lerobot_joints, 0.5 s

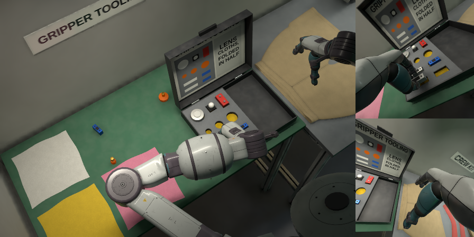R joints 144 52 -71 111 -100 97 -124, 705 -201 328, 0 0 -100, 100 0 0, 119, tips 21 -14 152, 30 130 154, 6 130 155. L joints 132 45 -86 138 63 -104 105, 591 101 81, 0 0 -100, -95 -30 0, 13, tips 21 -40 153, 30 -74 154, 6 -74 155. Torso joints 282. Base. Camera -17 433 1490, 48 -10 -87, -27 -96 -4
{"right_j1.pos": 143.9, "right_j2.pos": 52.1, "right_j3.pos": -71.4, "right_j4.pos": 110.9, "right_j5.pos": -99.8, "right_j6.pos": 97.1, "right_j7.pos": -123.7, "right_grip.pos": 100, "right_thumb_x.pos": 21.3, "right_thumb_y.pos": -13.5, "right_thumb_z.pos": 151.9, "right_index_x.pos": 30.0, "right_index_y.pos": 129.6, "right_index_z.pos": 153.6, "right_middle_x.pos": 5.7, "right_middle_y.pos": 130.3, "right_middle_z.pos": 154.5, "left_j1.pos": 132.2, "left_j2.pos": 45.4, "left_j3.pos": -86.0, "left_j4.pos": 137.6, "left_j5.pos": 63.3, "left_j6.pos": -104.0, "left_j7.pos": 104.7, "left_grip.pos": 11, "left_thumb_x.pos": 21.3, "left_thumb_y.pos": -40.2, "left_thumb_z.pos": 153.1, "left_index_x.pos": 29.5, "left_index_y.pos": -73.8, "left_index_z.pos": 154.4, "left_middle_x.pos": 6.2, "left_middle_y.pos": -74.0, "left_middle_z.pos": 154.9, "t1.pos": 281.5, "forward.pos": 0.0, "left.pos": 0.0, "turn_left.pos": 0.0}

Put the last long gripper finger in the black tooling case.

{"right_j1.pos": 143.9, "right_j2.pos": 52.1, "right_j3.pos": -71.4, "right_j4.pos": 110.9, "right_j5.pos": -99.8, "right_j6.pos": 97.1, "right_j7.pos": -123.7, "right_grip.pos": 100, "right_thumb_x.pos": 21.2, "right_thumb_y.pos": -13.5, "right_thumb_z.pos": 151.9, "right_index_x.pos": 30.0, "right_index_y.pos": 129.5, "right_index_z.pos": 153.6, "right_middle_x.pos": 5.7, "right_middle_y.pos": 130.2, "right_middle_z.pos": 154.5, "left_j1.pos": 131.3, "left_j2.pos": 46.2, "left_j3.pos": -86.3, "left_j4.pos": 137.4, "left_j5.pos": 62.7, "left_j6.pos": -102.3, "left_j7.pos": 102.5, "left_grip.pos": 0, "left_thumb_x.pos": 22.6, "left_thumb_y.pos": -51.8, "left_thumb_z.pos": 149.7, "left_index_x.pos": 29.1, "left_index_y.pos": -66.1, "left_index_z.pos": 151.7, "left_middle_x.pos": 5.8, "left_middle_y.pos": -69.8, "left_middle_z.pos": 153.2, "t1.pos": 281.5, "forward.pos": 0.0, "left.pos": 0.0, "turn_left.pos": 0.0}
